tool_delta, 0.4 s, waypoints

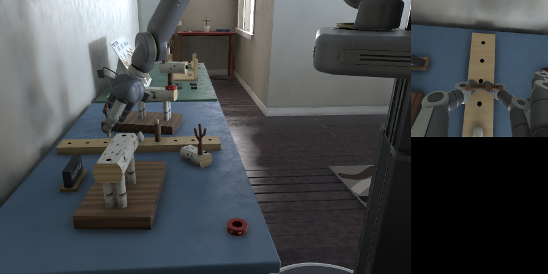R -302 353 1023, -52 86 -4, -9 0 100, 8, tips 0 -16 175, 30 108 171, 0 16 177, -30 108 171. Camera 438, 0 36 93, 100 0 0

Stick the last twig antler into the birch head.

R444476430510500485492t500523489i500501499m500464480r500501499
